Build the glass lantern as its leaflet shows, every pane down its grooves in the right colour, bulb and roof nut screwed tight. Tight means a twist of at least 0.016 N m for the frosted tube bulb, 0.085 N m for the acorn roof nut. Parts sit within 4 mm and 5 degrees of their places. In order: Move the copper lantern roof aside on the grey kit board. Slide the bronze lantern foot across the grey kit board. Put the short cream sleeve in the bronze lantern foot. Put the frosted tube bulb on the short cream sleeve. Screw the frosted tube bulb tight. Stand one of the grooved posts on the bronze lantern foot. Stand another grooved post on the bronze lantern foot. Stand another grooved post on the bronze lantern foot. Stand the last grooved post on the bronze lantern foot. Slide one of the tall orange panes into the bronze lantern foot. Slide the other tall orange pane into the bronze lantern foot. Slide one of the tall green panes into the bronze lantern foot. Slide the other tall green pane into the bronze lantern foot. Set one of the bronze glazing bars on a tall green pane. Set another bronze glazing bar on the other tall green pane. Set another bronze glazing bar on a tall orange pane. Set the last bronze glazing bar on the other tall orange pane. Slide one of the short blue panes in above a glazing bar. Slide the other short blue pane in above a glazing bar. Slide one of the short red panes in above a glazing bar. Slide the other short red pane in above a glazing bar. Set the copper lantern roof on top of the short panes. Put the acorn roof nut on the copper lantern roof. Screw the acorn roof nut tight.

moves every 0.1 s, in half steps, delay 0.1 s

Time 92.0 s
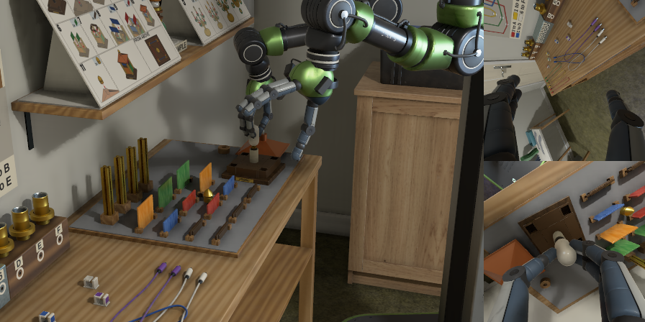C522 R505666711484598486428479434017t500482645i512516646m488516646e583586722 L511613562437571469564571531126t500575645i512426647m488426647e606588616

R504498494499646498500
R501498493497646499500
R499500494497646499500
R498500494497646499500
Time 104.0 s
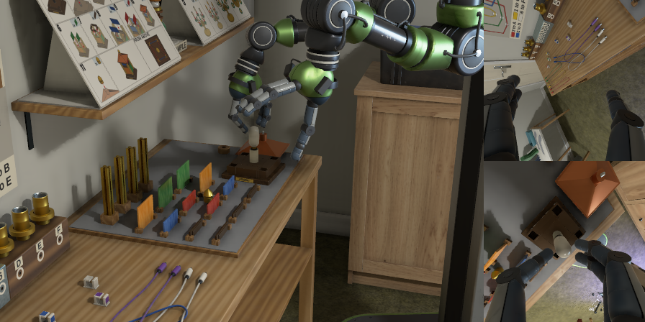C522 R503660711517598512584480551032t500474645i512524647m488523646e593588724 L511614562437571469564571531126t500575645i512426647m488426647e606588616

R482474569528464529500i500499500
R481482567526466530500i500501500
R486490549518476523500i500501500
R494494527510486513500
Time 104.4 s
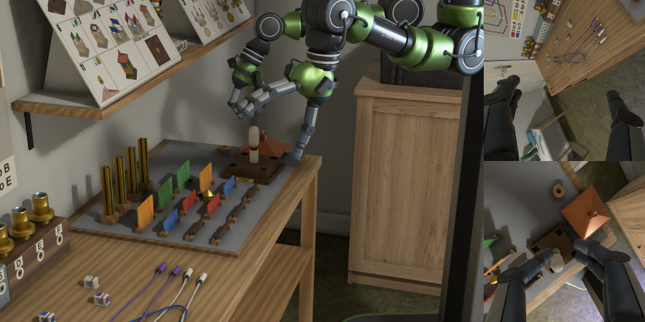C522 R500654721499596526576484563031t500475645i512523646m488523646e600588725 L511614562437571469564571531126t500575645i512426647m488426647e606588616

R498498512
hold
hold
hold
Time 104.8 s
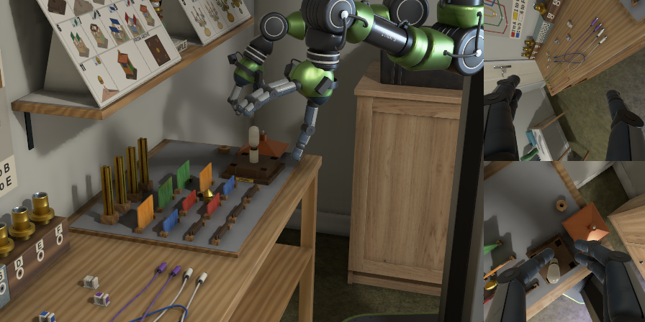C522 R498654725492595530573485567031t500475645i512524647m488523646e602588725 L511614562437571469564571531126t500575645i512426647m488426647e606588616

B500501500
B501507501
B503516501
B505527501
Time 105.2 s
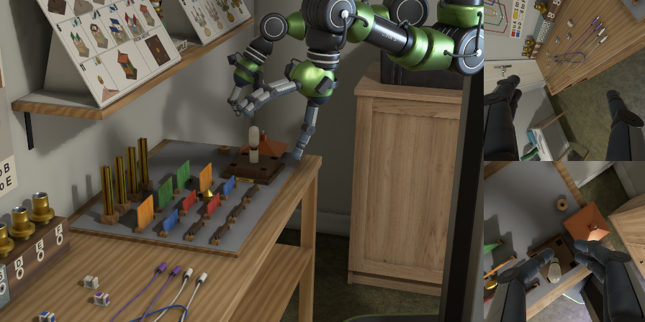C522 R498654723492595530573485567031t500475645i512524647m488523646e602588724 L511613561437571469564571531126t500575645i512426647m488426647e606588615

B506537502
B507545503
B508552504
B509557504
